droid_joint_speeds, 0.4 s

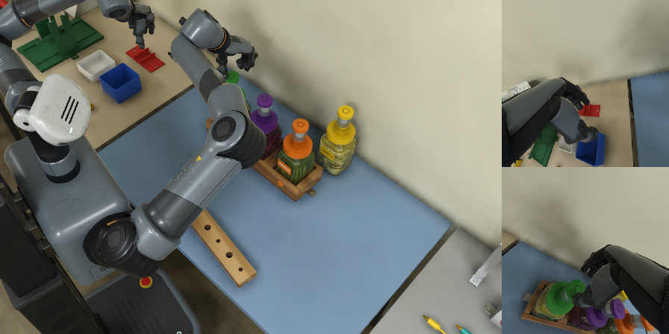R joints 118 29 -88 90 84 -77 88, 574 142 261, -1 -1 -100, 100 1 -1, 47, tips 17 15 125, 26 78 125, 6 79 125, -13 40 67. L joints 142 124 -120 120 -108 92 -118, 442 411 252, 1 0 -100, -71 -71 -1, 48, tips 17 -14 124, 26 -78 125, 6 -79 125, -13 -40 66. Torso joints 549. Base. Camera -1 -706 1207, 35 47 -81, 81 -58 1

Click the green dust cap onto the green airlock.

[-0.03, 0.01, -0.02, 0.13, -0.06, 0.01, 0.12, 0.66, 0.000, 0.019, 0.000, 0.001, -0.018, 0.000, 0.000, -0.018, 0.000, 0.000, 0.000, 0.000, 0.00, 0.01, 0.00, 0.00, 0.00, 0.00, 0.00, 0.51, 0.000, 0.000, 0.000, 0.000, 0.000, 0.000, 0.000, 0.000, 0.000, 0.000, 0.000, 0.000, 0.000, 0.000, 0.000, 0.000]
